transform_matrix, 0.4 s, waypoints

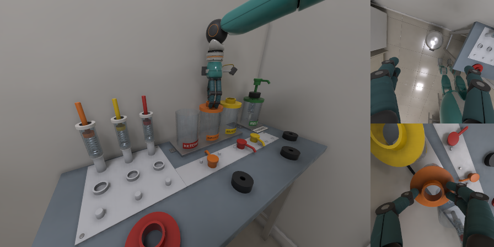R 452 -491 168, -2 1 -100, -72 69 2, 55, tips 0 -36 145, 12 35 147, -12 36 147. L 490 290 370, 0 0 -100, 0 -100 0, 126, tips 0 75 145, 12 -74 147, -12 -74 147. Base. Head -45 24. Camera 173 -65 293, 65 -64 -41, -70 -71 0
right matrix: -0.692 -0.722 -0.019 0.452 -0.722 0.692 0.010 -0.491 0.007 0.021 -1.000 0.168; gripper: 0.055; thumb: 0.000 -0.036 0.145; index: 0.012 0.035 0.147; middle: -0.012 0.036 0.147
left matrix: 1.000 0.000 0.001 0.490 0.000 -1.000 0.001 0.290 0.001 -0.001 -1.000 0.370; gripper: 0.126; thumb: 0.000 0.075 0.145; index: 0.012 -0.074 0.147; middle: -0.012 -0.074 0.147
base: 0.000 0.000 0.000
head: -0.779 0.418

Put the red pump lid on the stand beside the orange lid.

right matrix: -0.692 -0.722 -0.020 0.452 -0.722 0.692 0.009 -0.488 0.007 0.021 -1.000 0.184; gripper: 0.054; thumb: 0.000 -0.036 0.146
left matrix: 1.000 0.000 0.000 0.490 0.000 -1.000 0.001 0.290 0.000 -0.001 -1.000 0.369
head: -0.777 0.419
